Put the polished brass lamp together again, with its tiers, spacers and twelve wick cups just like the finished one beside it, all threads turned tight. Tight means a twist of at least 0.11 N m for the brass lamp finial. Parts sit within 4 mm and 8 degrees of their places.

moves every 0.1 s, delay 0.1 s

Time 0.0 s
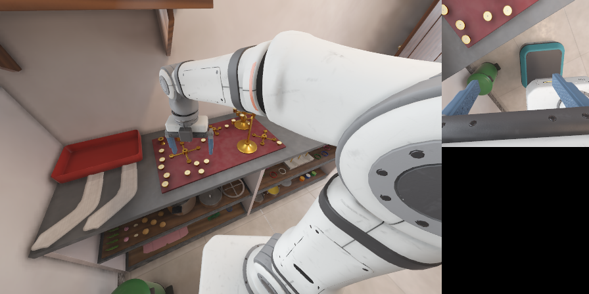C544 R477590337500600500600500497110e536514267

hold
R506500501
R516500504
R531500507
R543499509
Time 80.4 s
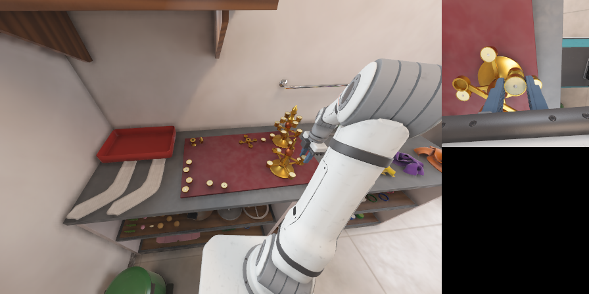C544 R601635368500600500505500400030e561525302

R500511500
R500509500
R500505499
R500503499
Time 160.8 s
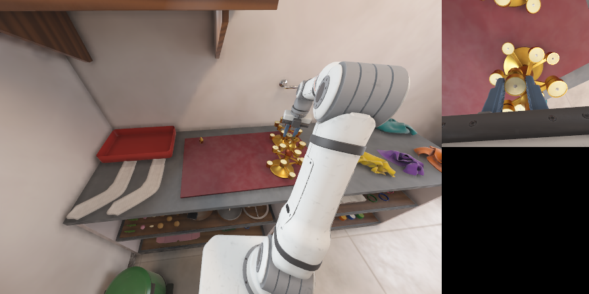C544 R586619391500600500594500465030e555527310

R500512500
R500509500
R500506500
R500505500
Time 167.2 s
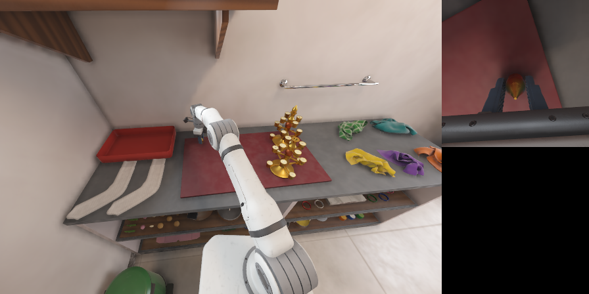C544 R468666435500600500520500598028e502582351

hold
R501499500
R504492498
R510483495500498500500
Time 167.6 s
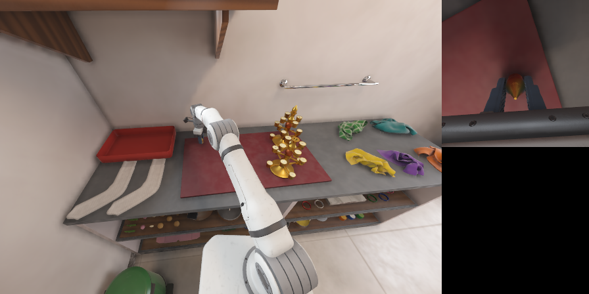C544 R469666435500600500520500598027e502582351

R523473489500496500500
R535468484500493500500
R544466480500491500500
R546466478500490500500
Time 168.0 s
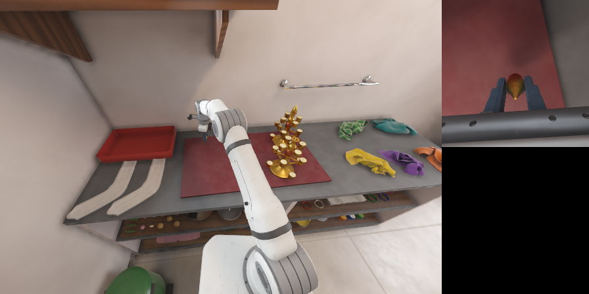C544 R481655429500600501512499599027e509564346

R548468477499489500500
R549469477499489500500
R549471477499487499500
R549472477500486499500
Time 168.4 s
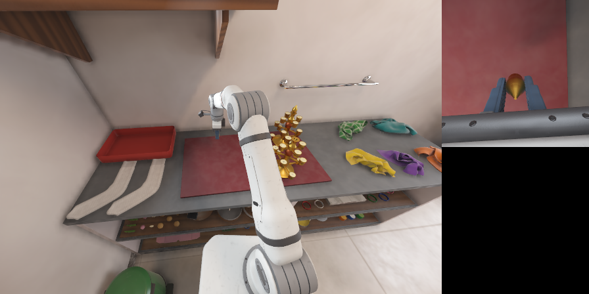C544 R498644421499600500499500600027e518551339

R550474477500484499500
R551475476500482500500
R551476476500481500500
R551477476500480500500
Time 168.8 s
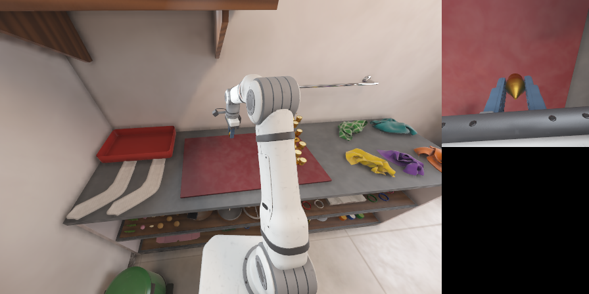C544 R520633410500600501472499596027e530536325

R552478476499481499500
R552479475499483499500
R551478475500486500500
R551477476500489500500
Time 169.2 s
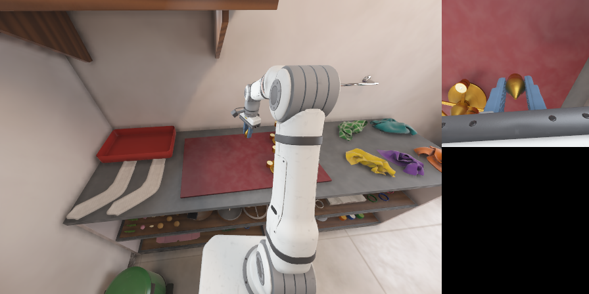C544 R538625401500600500452500588027e537530317

R551475476500491500500
R551475477499493499500
R551475476500495499500
R550475477500497499500
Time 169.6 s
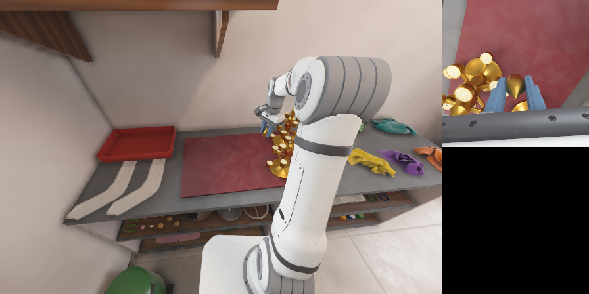C544 R561615391500600500441500581027e546523305

R550476477500497500500
R547478478
R539485483499497500500
R527491488500497499500
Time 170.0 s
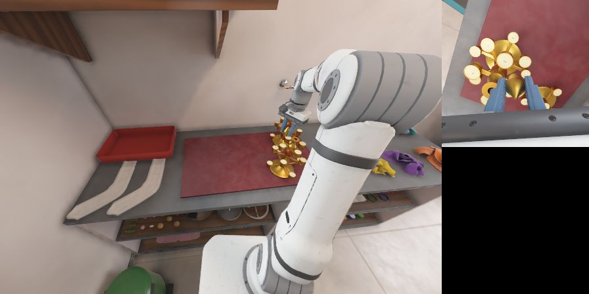C544 R580606382499600500439499579027e550521298

R514497494
hold
hold
hold
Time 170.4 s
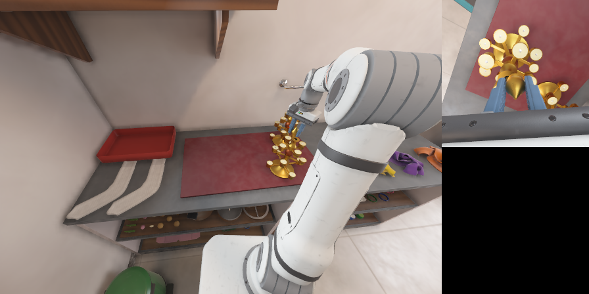C544 R583606380500600500437500578027e551521297

R500500500
hold
hold
R500500500
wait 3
R503501498
R506502496
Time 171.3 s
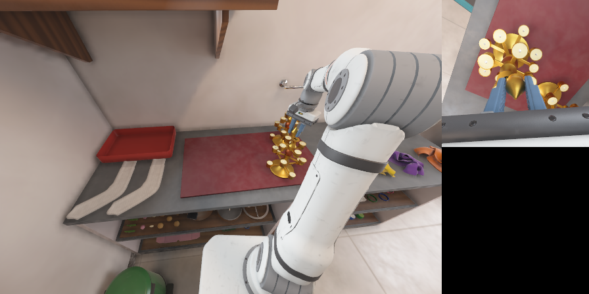C544 R583606380500600500437500578027e551521297

R509502495
R508502495
R505504496
R502506498
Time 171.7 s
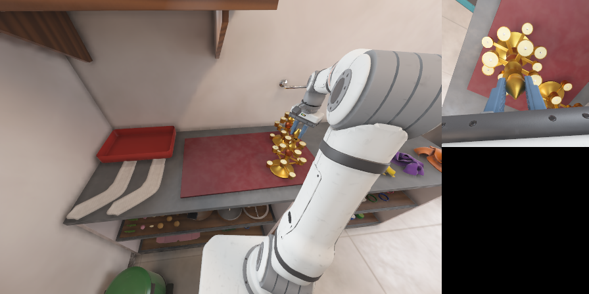C544 R586607379500600500437500578027e552521297

R501506499
R501505500
hold
hold
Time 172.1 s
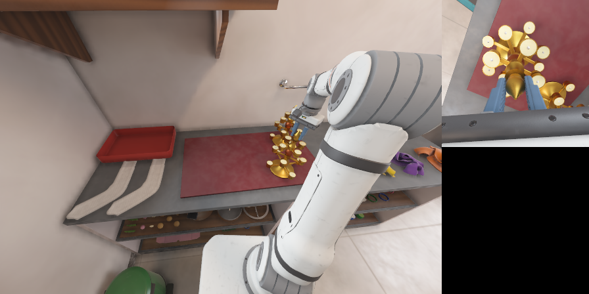C544 R587609378500600501437500578027e552521297

R499502499499522500500
R499502499499544500500
R499502500500557501500
R500502500500558501500
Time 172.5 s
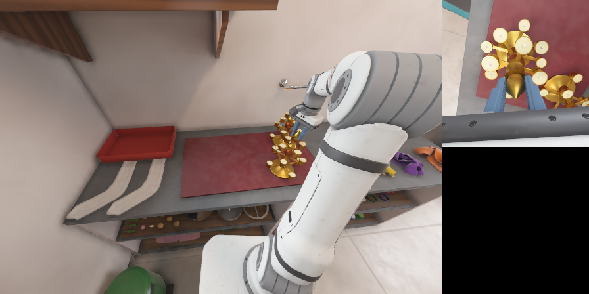C544 R587609379500600501461500592027e552521297

R500502500500559501500
R500502500500559500500
R500502500500559500500
R500502500500559501500
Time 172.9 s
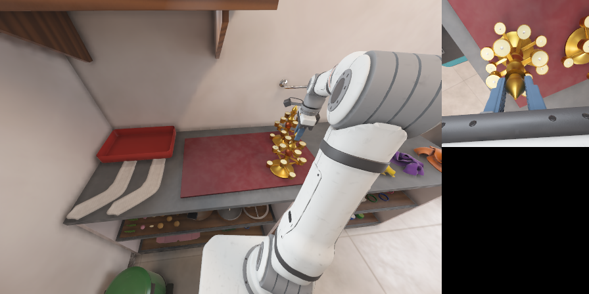C544 R587609379501600500547500588027e552521297

R500502500500559501500
R500502500500559500500
R500502499500559500500
R500502499500558500500
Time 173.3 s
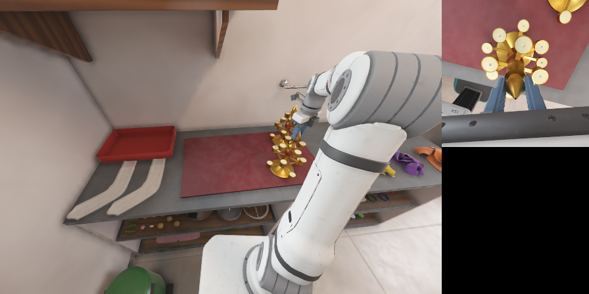C544 R587609379500600500596500527027e552521297

R500502499500558500500
R500502499500559500500
R500502499500559500500
R500502499500559500500
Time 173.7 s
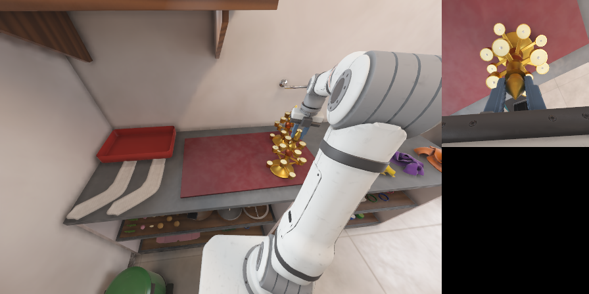C544 R587609379500600500587500450027e552521297

R500502499500559500500
R500502499500559500500
R500502499500559500500
R500502499500558500500
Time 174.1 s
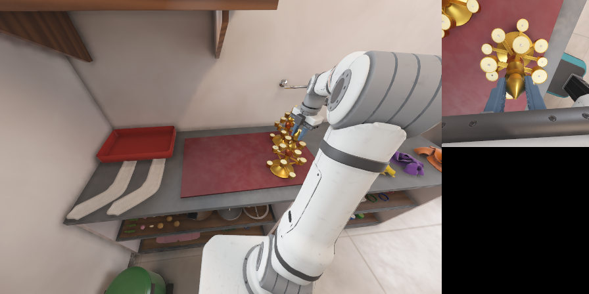C544 R587609379500600500524500403027e552521297

R500502499500558500500
R500501499500559500500
R500501499500559500500
R499501499500559500500
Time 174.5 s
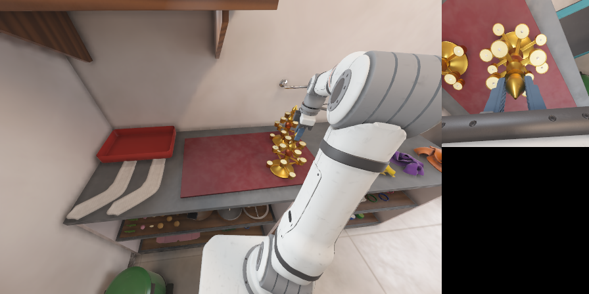C544 R587609378500600500447500415027e552521297

R499501499500559500500
R499501499500559500500
R499501499500559500500
R499501499500555500500
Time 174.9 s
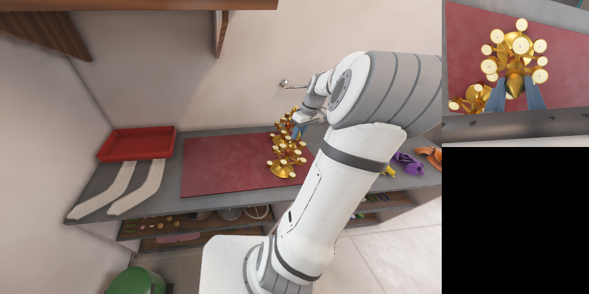C544 R587609378500600500402500479027e552521297

R499501499500536500500
R499501499500516500500
hold
hold
